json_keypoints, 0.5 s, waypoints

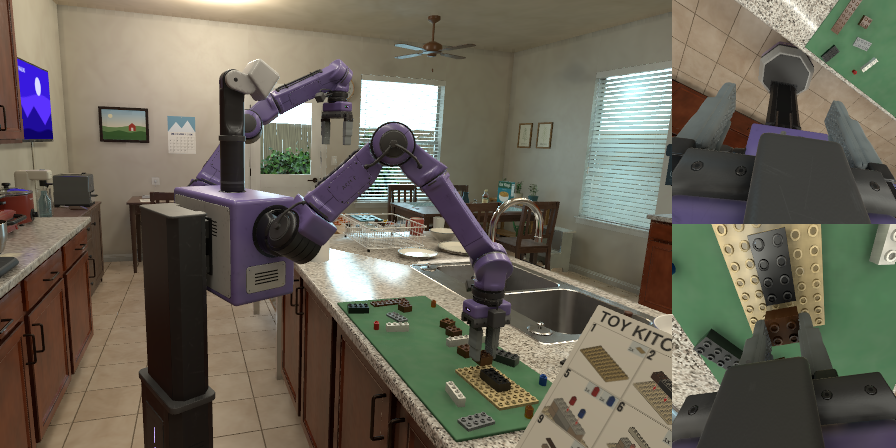R 373 -551 64, 0 0 -100, -92 40 0, 30. L 481 95 526, 0 0 -100, 0 -100 0, 94. Base. Camera -520 -1046 523, 65 74 -18, 75 -66 3
{"right": {"points": [373.2, -550.9, 184.3, 396.6, -560.9, 64.3, 350.3, -541.0, 64.2]}, "left": {"points": [480.6, 94.5, 645.9, 480.7, 37.5, 525.9, 480.7, 151.5, 525.9]}, "base": [0.0, 0.0, 0.000]}

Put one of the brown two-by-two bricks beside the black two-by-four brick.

{"right": {"points": [372.9, -552.0, 161.8, 382.3, -556.0, 41.8, 363.9, -548.1, 41.8]}, "left": {"points": [480.3, 94.9, 645.9, 480.4, 37.8, 525.9, 480.4, 151.8, 525.8]}}
